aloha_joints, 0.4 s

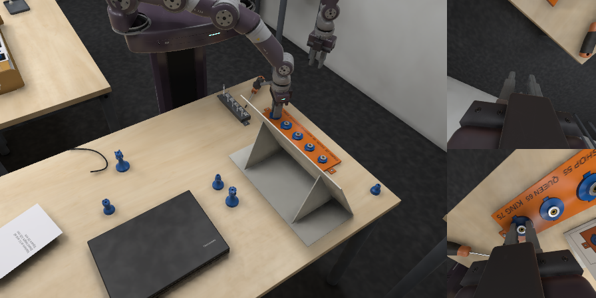R joints -63 88 7 43 1 42 -15, 293 277 29, -1 -1 -100, 98 -21 -1, 19. L joints 64 57 -10 129 -3 4 -116, 201 486 150, -1 -1 -100, -82 -58 1, 28. Torso joints 791. Base. Camera 1168 -278 942, -62 24 -75, 35 94 0
[1.124, 0.998, -0.172, 2.245, -0.052, 0.077, -2.025, 0.30, -1.103, 1.531, 0.130, 0.750, 0.009, 0.737, -0.266, 0.20, 0.791, 0.000, 0.000, 0.000]

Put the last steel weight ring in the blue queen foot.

[1.124, 0.998, -0.172, 2.245, -0.052, 0.077, -2.025, 0.30, -1.102, 1.533, 0.128, 0.747, 0.010, 0.741, -0.267, 0.33, 0.791, 0.000, 0.000, 0.000]
